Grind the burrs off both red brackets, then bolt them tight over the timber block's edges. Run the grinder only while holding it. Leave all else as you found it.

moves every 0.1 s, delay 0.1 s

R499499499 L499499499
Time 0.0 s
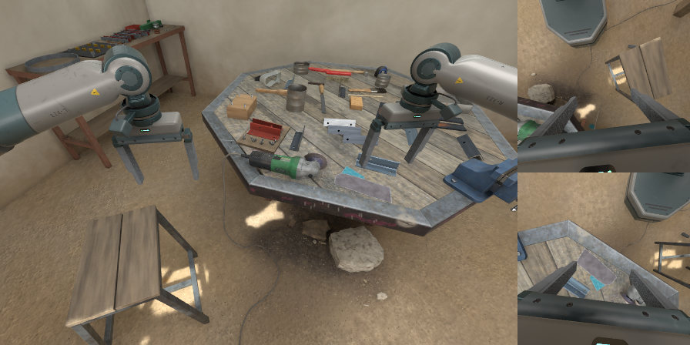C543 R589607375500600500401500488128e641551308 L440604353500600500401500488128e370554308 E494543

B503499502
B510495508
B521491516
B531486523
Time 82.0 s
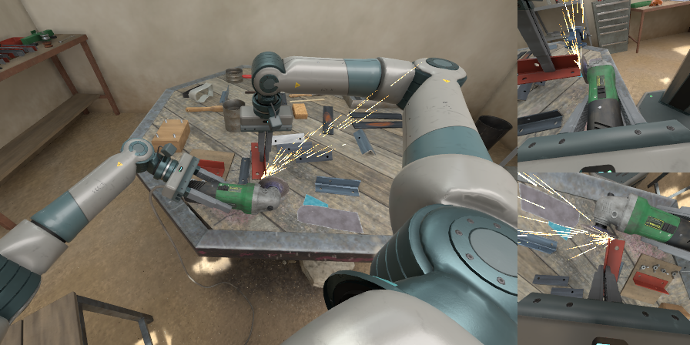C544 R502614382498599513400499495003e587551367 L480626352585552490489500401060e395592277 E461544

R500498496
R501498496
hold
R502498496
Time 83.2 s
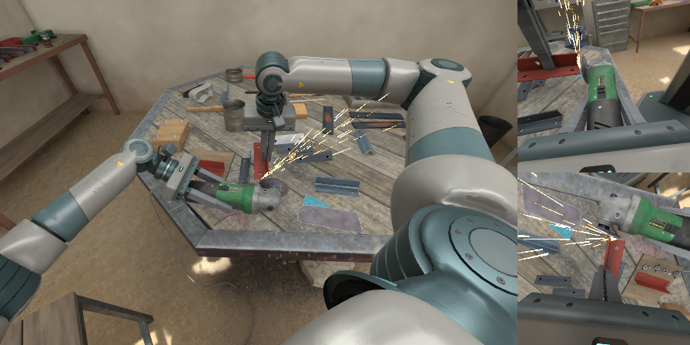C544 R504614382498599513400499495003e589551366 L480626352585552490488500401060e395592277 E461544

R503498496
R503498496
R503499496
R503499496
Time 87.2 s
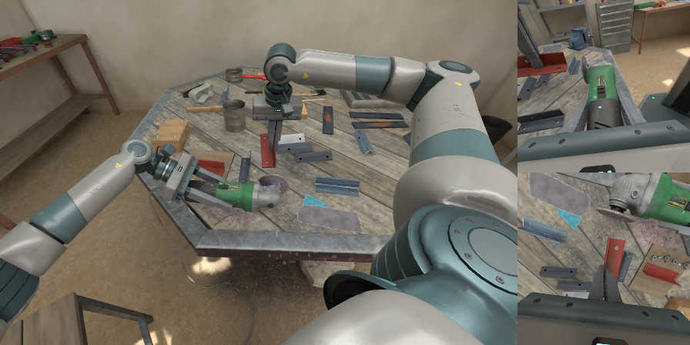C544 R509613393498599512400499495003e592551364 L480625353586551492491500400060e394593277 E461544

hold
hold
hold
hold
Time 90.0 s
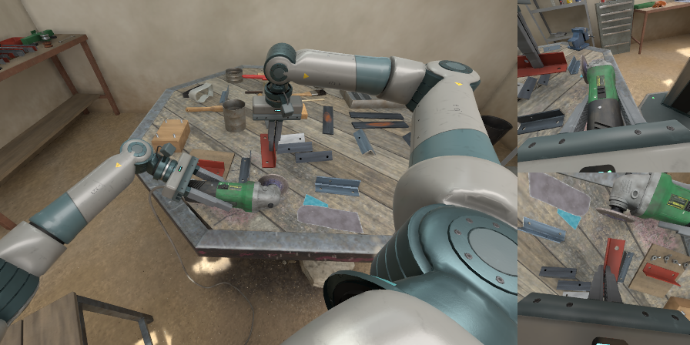C544 R508613394498599512400499497003e592551364 L480625353586551492491500400060e394593277 E461544

R458507514497534504500
R443511520497546505500
R431514524496556505500
R425516526496561505500
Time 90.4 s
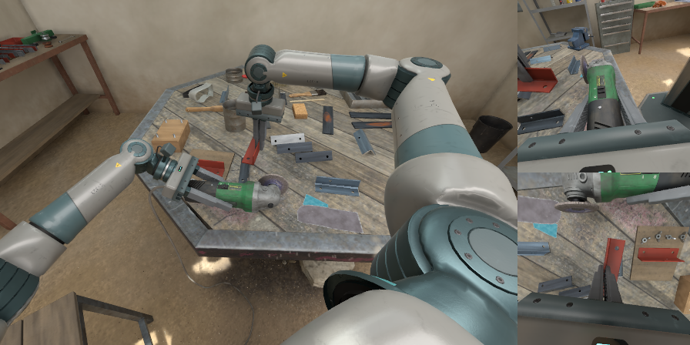C544 R493617400499600509409496541003e575551371 L480625353586551492491500400060e394593277 E461544

R422516527496563504500
R422516527497564504500
R423516526497564503500e408510508
R425517526498562502500e408509501
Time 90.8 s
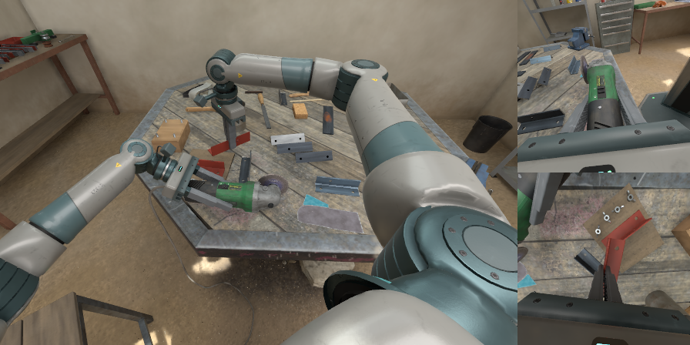C544 R468623409500600503458497591003e548555376 L480625353586551492491500400060e394593276 E461544

R433522523498555502500
R445527518499546501500
R464534511500531501500
R480538506500518501500
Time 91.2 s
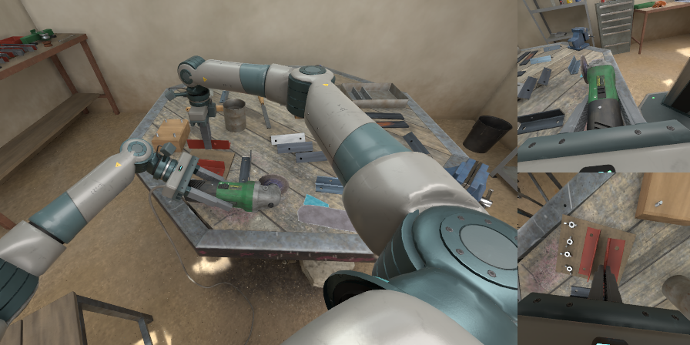C544 R449632416500600500511500599003e524559374 L480625353586551492491500400060e395593277 E461544

R492537502
R497531500
R500521499501501500500
R500512498
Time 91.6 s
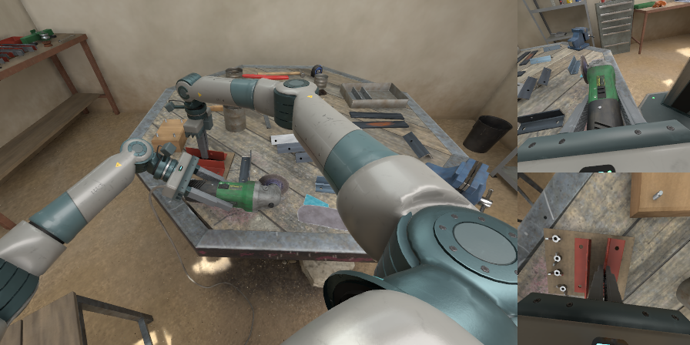C544 R446643417500600500518500598003e520565373 L480625353586551492491500400060e394593276 E461544

hold
R500501498500500500519
R500499498
hold
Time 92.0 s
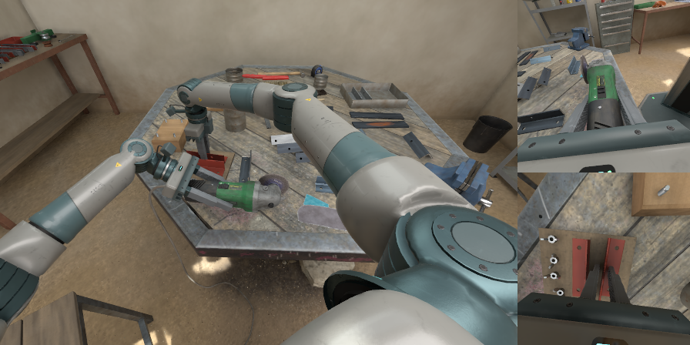C544 R446645417500600500519500598022e520566373 L480625353586551492491500400060e394593277 E461544

hold
R500496498
R500487498
R501473497
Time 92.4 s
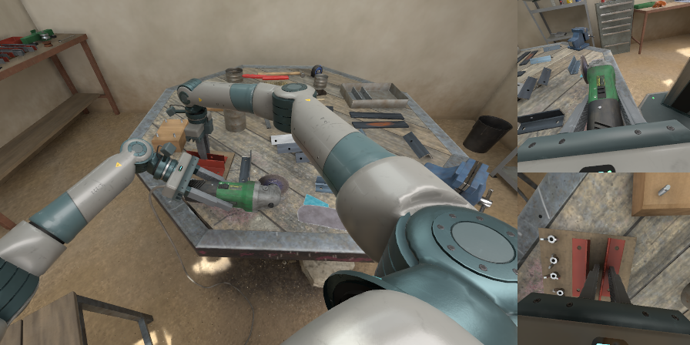C544 R446645417500600500518500598022e520566373 L480625353586551492491500400060e395593277 E461544

R502455496
R504441491501500501500
R510437480501499504500
R517441467501498507500
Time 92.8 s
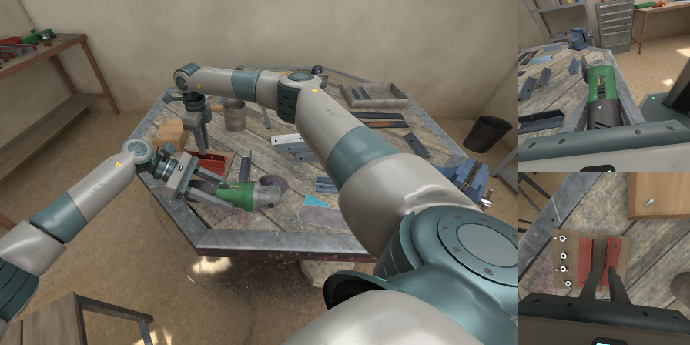C544 R447629415498600501518500598022e525558375 L480625353586550492491500400060e395593277 E461544

R525452453501498510500
R530460444501497512503
R533466436501497513500
R535467432501497515500
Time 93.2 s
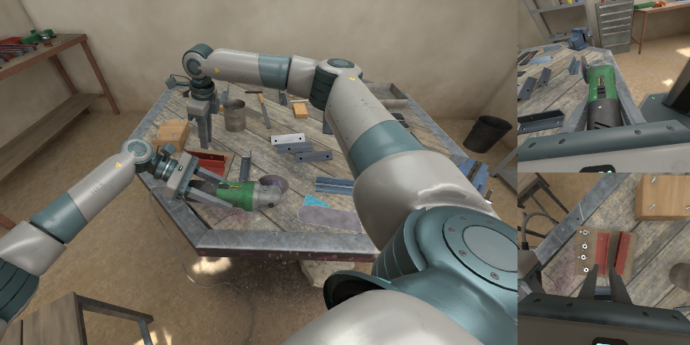C544 R456615399486599503515499599025e548554376 L480625353586551492491500400060e394593277 E461544

R536468429500497515500
R537468427500496515500e574496484
R536469427501496515500
R535470428501496515503
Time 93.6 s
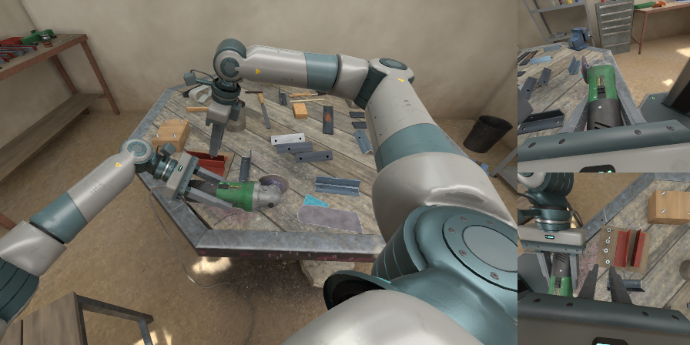C544 R468605378469595504512500599025e572553372 L480625353586551492491500400060e394593277 E461544

R531478433501497513500
R526489439500498510500
R518500452
R510507464499499503500
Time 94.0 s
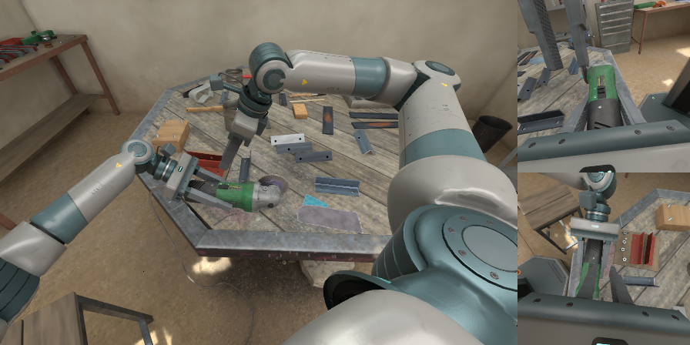C544 R477600358457590505510499600028e588553367 L480626353586551492491500400060e394593277 E461544

R505508478
hold
hold
hold
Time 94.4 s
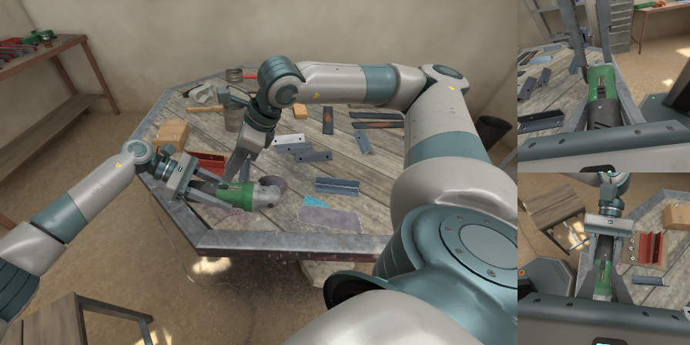C544 R478603353456590504509500600028e590554366 L480626353586551492491500400060e394593277 E461544

R500499497
hold
hold
hold
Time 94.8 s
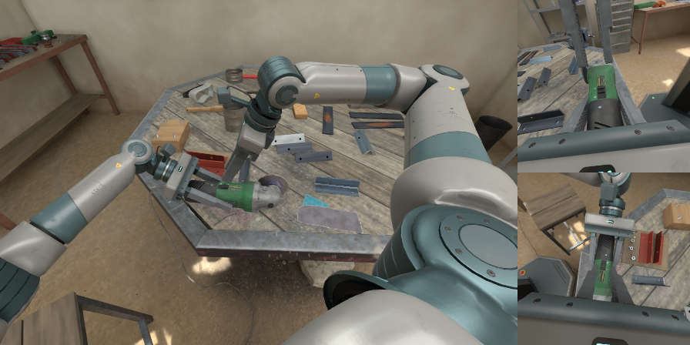C544 R478603353456590504509500600028e590554366 L480626353586551492491500400060e394593277 E461544

hold
hold
hold
hold
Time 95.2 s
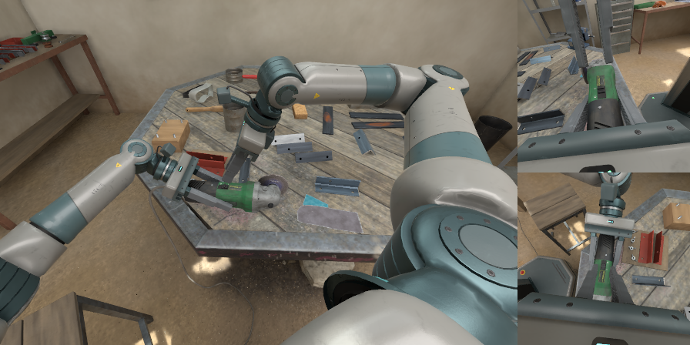C544 R478603353456590504509500600028e590554366 L480626353586551492491500400060e394593277 E461544

R498502498
R495507498
R491514498501500500500
R489519499e491507505
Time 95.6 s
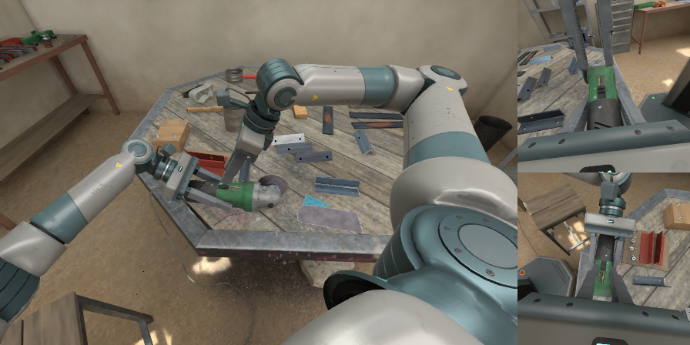C544 R477605353456590504509500600028e588555366 L480626353586551492491500400060e394593277 E461544

R489520499
R490518499501500501500
R493513498
R495508498
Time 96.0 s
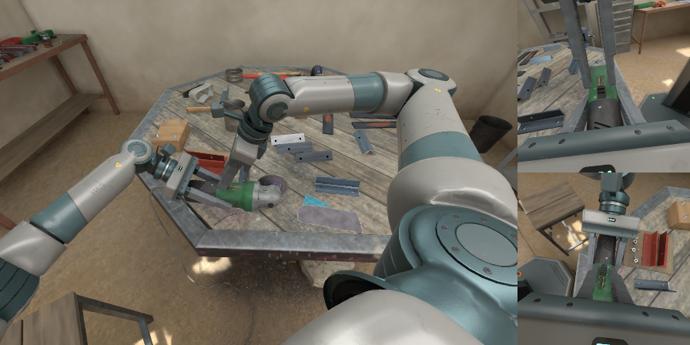C544 R474611353456590504509500600028e586557367 L480625353586551492491500400060e394593277 E461544

R497503498
hold
hold
R500499498
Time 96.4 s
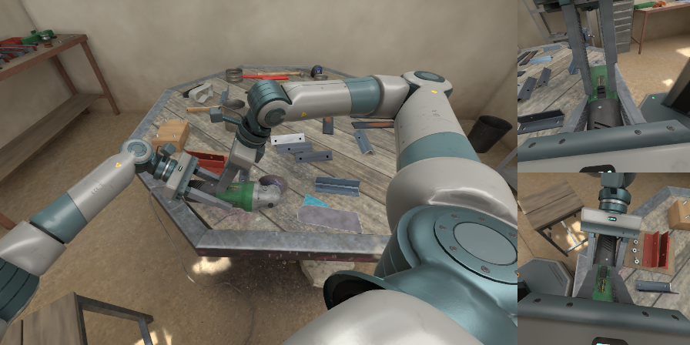C544 R473612353456590505509499600028e585557368 L480625353586551492491500400060e394593277 E461544

R500499498500500500472
hold
hold
hold
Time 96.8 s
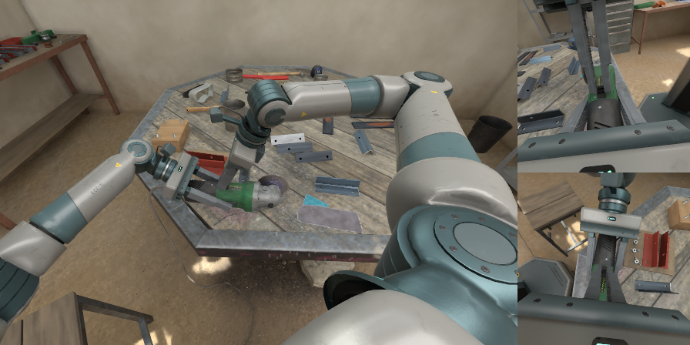C544 R473612354456590504509499600013e585557368 L480625353586551492491500400060e394593277 E461544

hold
R498498498
R496498498
R494498498
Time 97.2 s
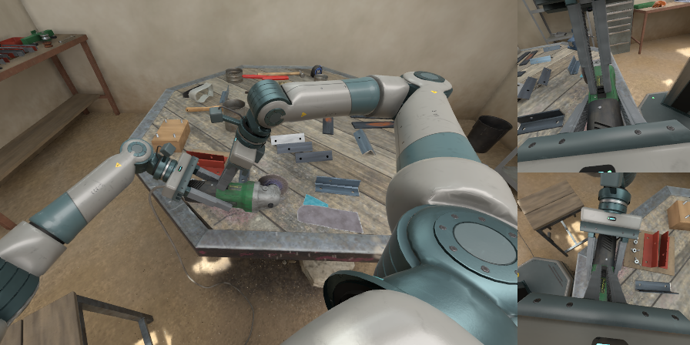C544 R473612354456590505509499600013e585557368 L480625353586550492491500400060e394593277 E461544

R493498499
R492498499
hold
R496498498
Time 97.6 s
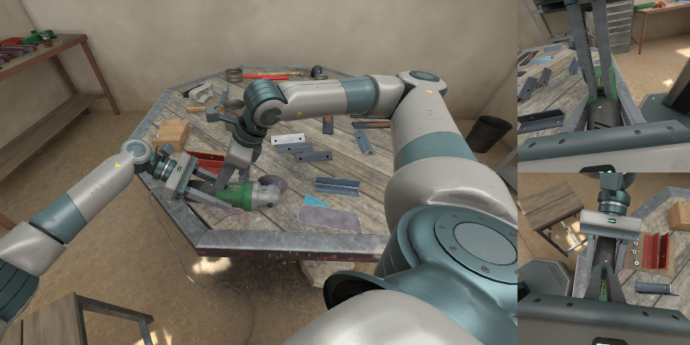C544 R471612354456590504509499600013e583558369 L480625353586551492491500400060e394593277 E461544

R498498498500500500516
hold
hold
R500499498
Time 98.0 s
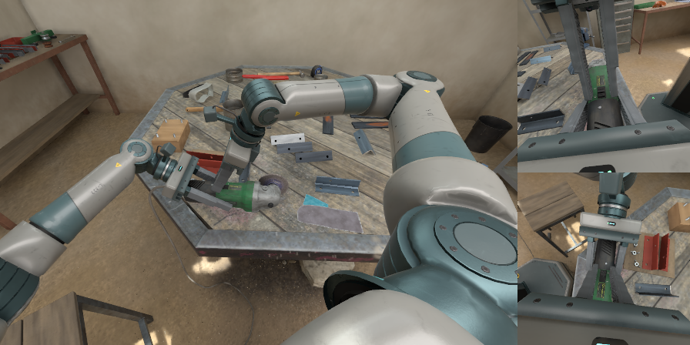C544 R470612354456590504509500600029e582558369 L480625353586551492491500400060e394593277 E461544

hold
hold
hold
hold
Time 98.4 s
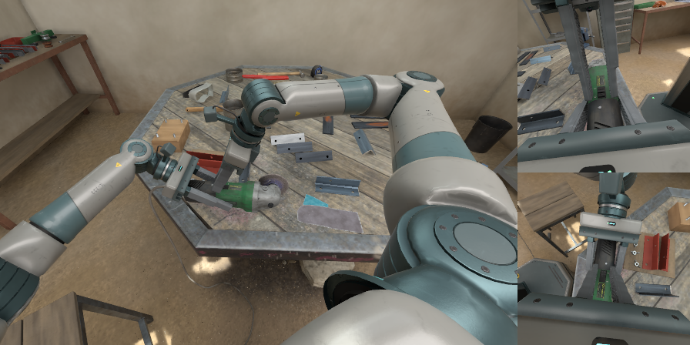C544 R470612354456590504509500600029e582558369 L480625353586551492491500400060e394593277 E461544

hold
hold
R504491498
R508484498
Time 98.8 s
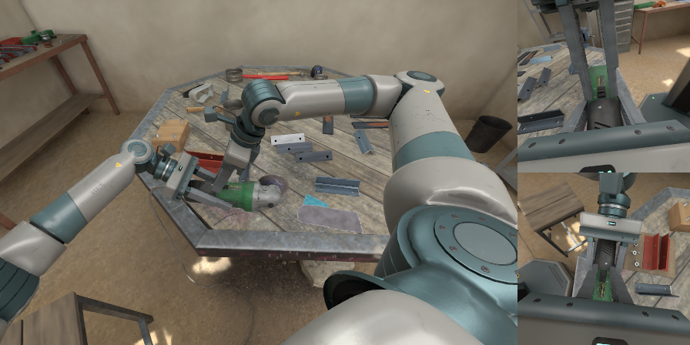C544 R470612354456590504509500600029e582558369 L480625353586551492491500400060e394593277 E461544

R515473500499502499500
R521468504498506496509
R528469514494515491500
R532474524490523487509e502482499 L499496498e502500501
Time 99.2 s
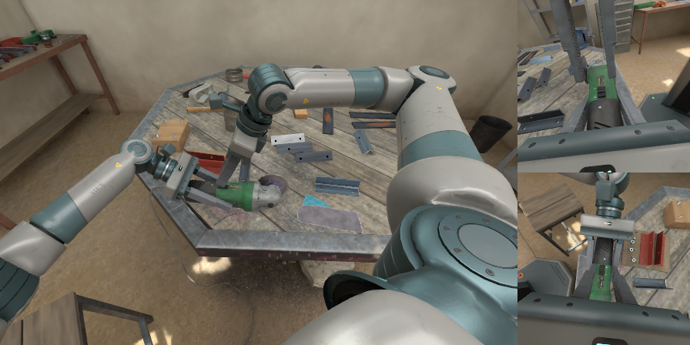C544 R476603356459591505515502599038e586553368 L480625353586551492491500400060e394593277 E461544

R537481534488531483500e497483501 L499497499501500498500e502499502
R539486539487536480508 L499499499502500497500
R540488541489539478500 L499501499
R538489540491538478504 L499503498502500497500
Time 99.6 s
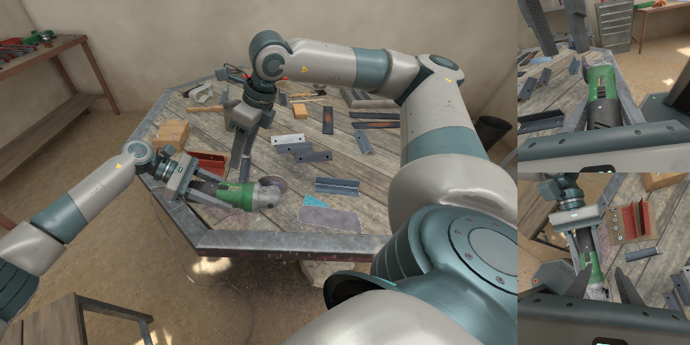C544 R488599368480598502551508586055e585549368 L480627353586550493491501400060e394593277 E461544

R532490533494533481500 L500504498502500496500
R525492525497525485500 L500504498503500496500
R515494515499516491500 L500503498503499496500
L500503498503499496500
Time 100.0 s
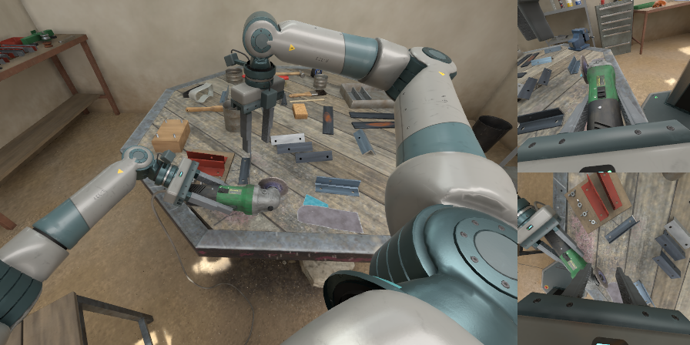C544 R497596378498600500576502565059e581546369 L480630353587548494491504400060e394596275 E461544

R503498501 L500504498503500496500
L500504499503500496500
L500504499
L500504499503500497500
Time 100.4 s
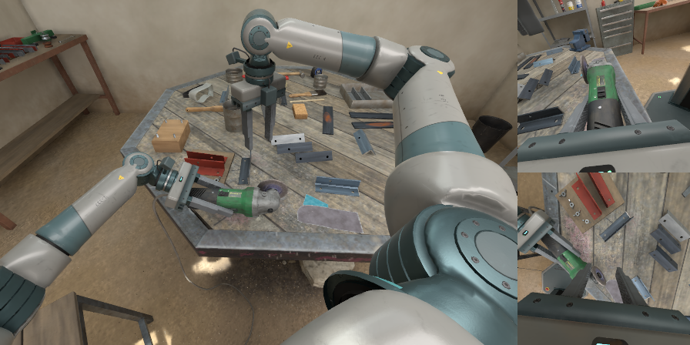C544 R498596379500600500578500563059e581546369 L480633353589546496492507401060e395599274 E461544

L500504498503500497500
L499504498503500496500
L499503499503499496500
L499503499
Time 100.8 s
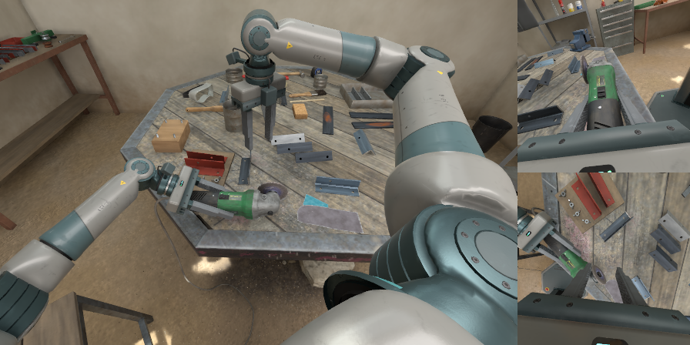C544 R498596379500600500578500563059e581546369 L480636353589545497492510401060e395602273 E461544

L500502499502499497500
L500500498501500497500
L500498498
hold
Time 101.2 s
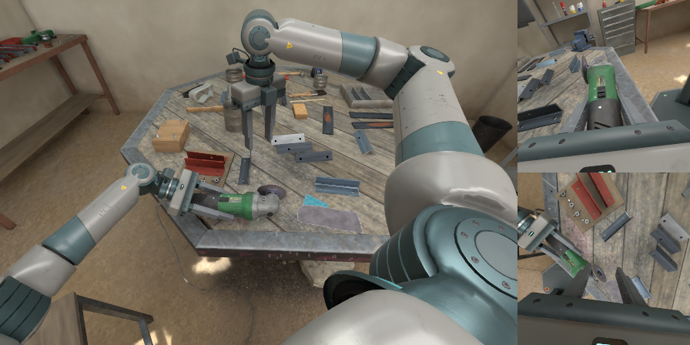C544 R498596379500600500578500563059e581546369 L480638353590544498493511401060e396603272 E461544

L500495498501500498500
hold
hold
hold
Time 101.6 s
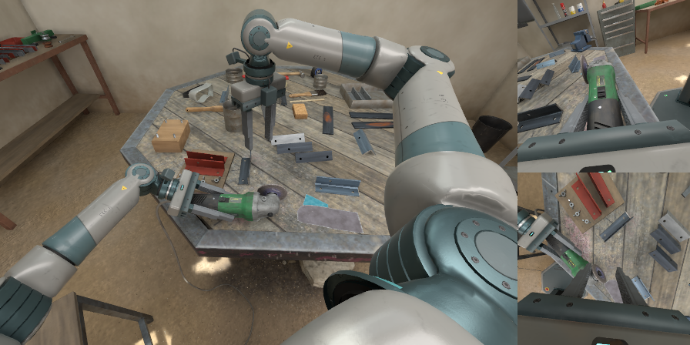C544 R498596379500600500578500563059e581546369 L480638353590544499493512401060e396604272 E461544

hold
hold
hold
hold
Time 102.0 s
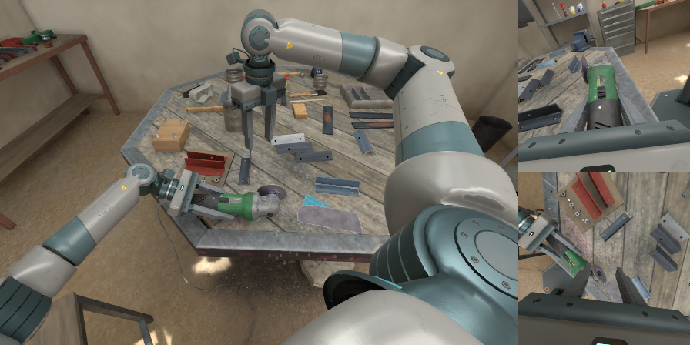C544 R498596379500600500578500563059e581546369 L480638353590544498493512401060e396604272 E461544

hold
hold
hold
hold
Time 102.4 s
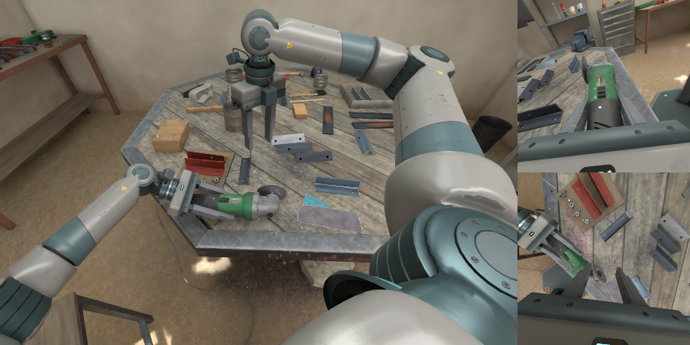C544 R498596379500600500578500563059e581546369 L480638353590544498493512401060e396604272 E461544

hold
hold
hold
hold
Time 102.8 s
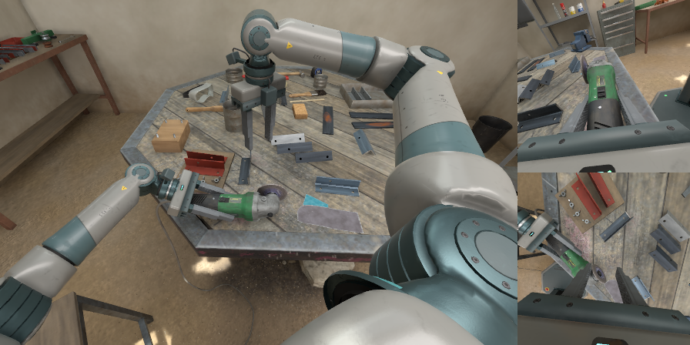C544 R498596379500600500578500563059e581546369 L480638353590544498493512401060e396604272 E461544

hold
hold
hold
hold
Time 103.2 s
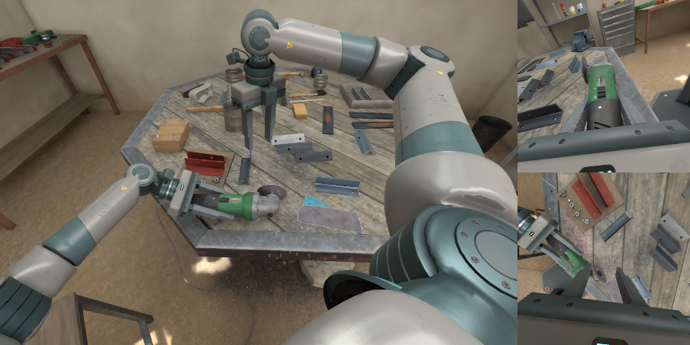C544 R498596379500600500578500563059e581546369 L480638353590544498493512401060e396604272 E461544

L499499498
L499503498
L499508498501500499500
L499510499
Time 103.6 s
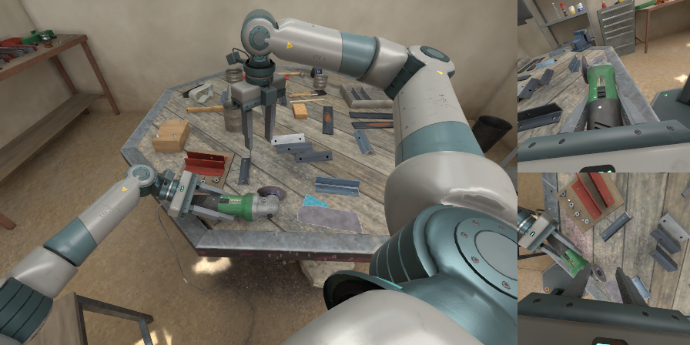C544 R498596379500600500578500563059e581546369 L480640353590544498493512401060e397604272 E461544

L499510499
L500508498
L500504498
L499501498
